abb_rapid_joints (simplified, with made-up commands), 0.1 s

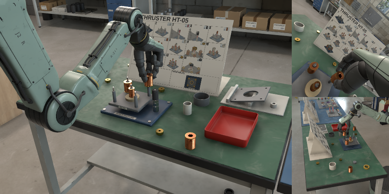R joints -10 8 112 2 -84 -5, 599 118 126, 0 -2 -100, 97 26 0, 24, tips 20 34 149, 31 77 150, 9 78 150, -13 51 67. Torso joints 718. Base. Camera -88 -589 565, 61 64 -47, 71 -71 -5
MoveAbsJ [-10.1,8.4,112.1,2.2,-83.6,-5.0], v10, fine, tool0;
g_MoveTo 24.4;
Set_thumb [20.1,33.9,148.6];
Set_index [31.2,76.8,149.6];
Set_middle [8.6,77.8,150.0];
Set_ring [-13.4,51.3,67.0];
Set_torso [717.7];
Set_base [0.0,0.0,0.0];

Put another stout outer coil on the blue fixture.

MoveAbsJ [-10.1,7.2,110.3,2.2,-80.5,-5.0], v150, fine, tool0;
g_MoveTo 9.4;
Set_thumb [20.7,43.5,146.5];
Set_index [30.5,72.4,148.5];
Set_middle [8.4,73.2,148.5];
Set_ring [-13.3,51.4,66.9];
